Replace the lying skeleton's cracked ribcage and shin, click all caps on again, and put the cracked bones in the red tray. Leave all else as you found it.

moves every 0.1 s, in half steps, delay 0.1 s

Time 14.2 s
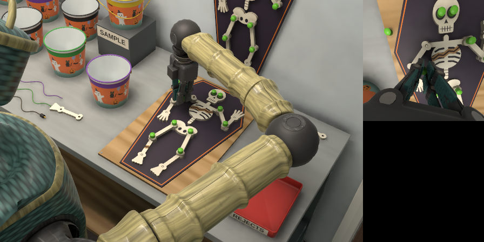C544 R513747530500600500553500415010e571682424

R419510431
R425522434
R441532449
R461534466
R480528483e501522501
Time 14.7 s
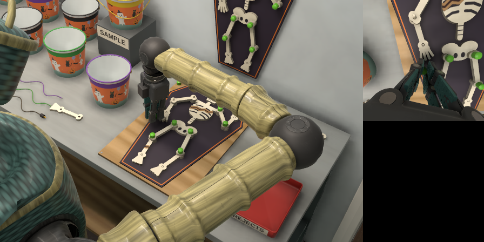C544 R493751513500600500553500415010e572681423

R494518494500500500518
R500508500500500500500
hold
hold
hold
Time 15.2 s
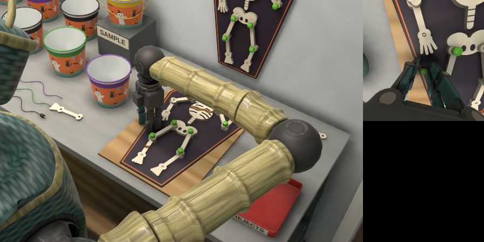C544 R491755510500600499553500415029e572684423

hold
R501480501
R506462506500502500500
R522462524500508500500
R541476544500514500500
R562490565500522500500
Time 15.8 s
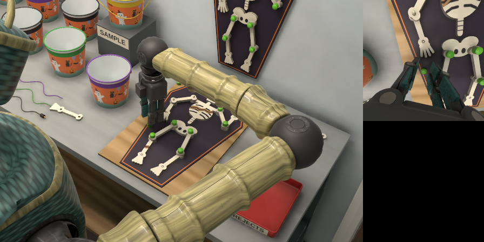C544 R494749514500600500549500413029e572681423

R573498578500526500500e490508513
R578500583500528500500e486514520
R575502580500526500500
R561502564501522499500
R539502543501514499500
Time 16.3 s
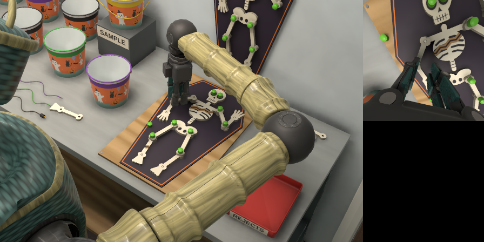C544 R514748534498600499528499404029e569682427

R520500522501508499500
hold
hold
hold
hold
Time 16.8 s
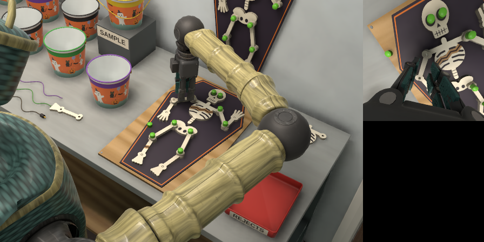C544 R518748538499600499523499403029e567682429

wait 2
R499512501500498500500
R497524503
R499526501500498500500
R499516501
R499506499
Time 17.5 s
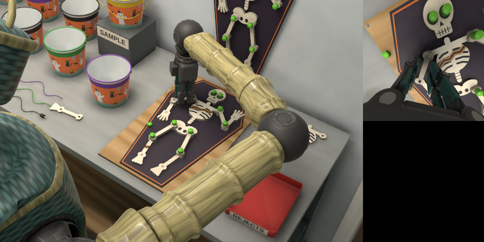C544 R518752539499600499524499403029e567684430

R499502499
hold
R500500500500500500472
hold
hold
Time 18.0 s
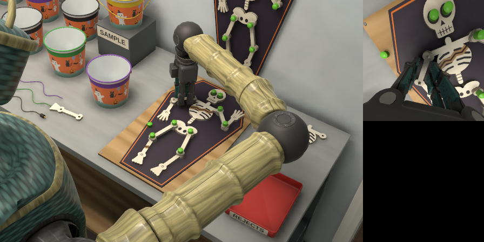C544 R517753539499600499524500403025e567684430

hold
hold
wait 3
R500482500
R499468501
R497470506
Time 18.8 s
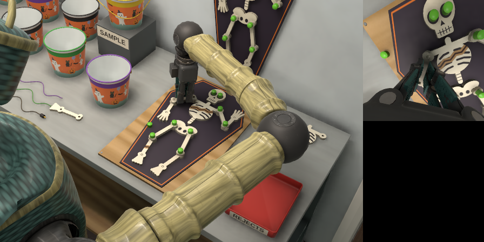C544 R517752539499600499524499403011e567684430

R498486514
R496498527
R492508537
R491522538501502499500
R494536536
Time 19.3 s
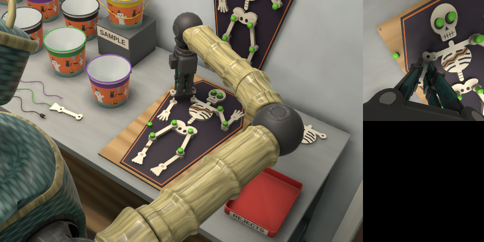C544 R516749544499600499524499403011e563682434

R498532526
R498520514500500500517
R497508503
hold
R501500499
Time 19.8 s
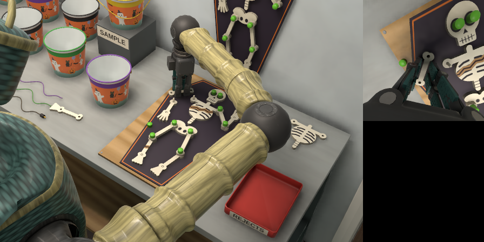C544 R515755550499600499523499403029e559686439

hold
R500500500
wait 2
R500480500
R504460496501504499500e506488494
R521454484501520499500e519480477
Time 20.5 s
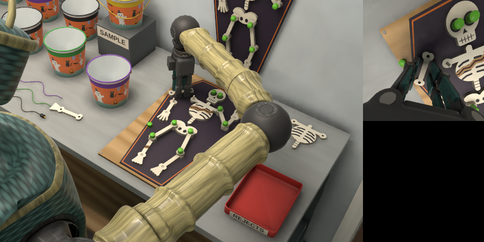C544 R516754550499600499523499403028e559685438

R538466472500538500500
R554480461499554501500
R564494450500564500500
R568500446500568500500
R569500447500570500500
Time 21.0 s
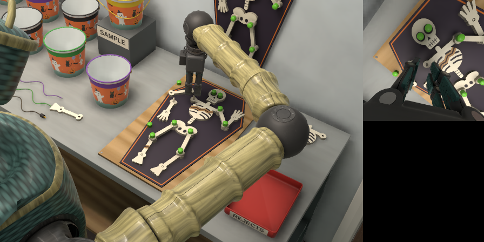C544 R527747541500600500485500401028e567681428

R568498449499570501500
R564498450499566501500e537496444
R551500461500552500500e529500455
R535500475499534499500e518502470
R517500488499518499500e508502486
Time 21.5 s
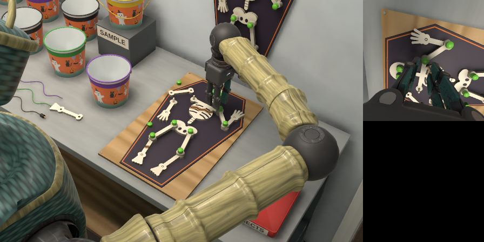C544 R543746529499600500434500425028e578679413

Re503500494
hold
hold
hold
hold
hold
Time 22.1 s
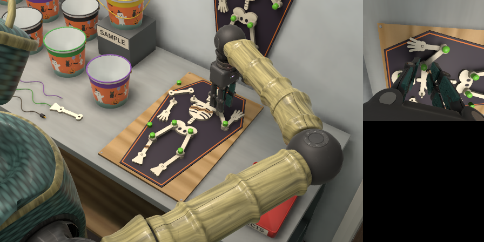C544 R547747527500600500426500433028e579679411

R499512499
R499522499
R499524499
R500516500
hold
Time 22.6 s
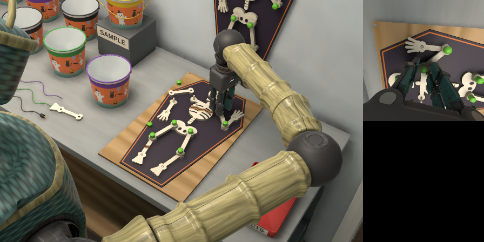C544 R546751526500600500426500433028e579681411

R500502500
R499500499500500500472
hold
hold
hold
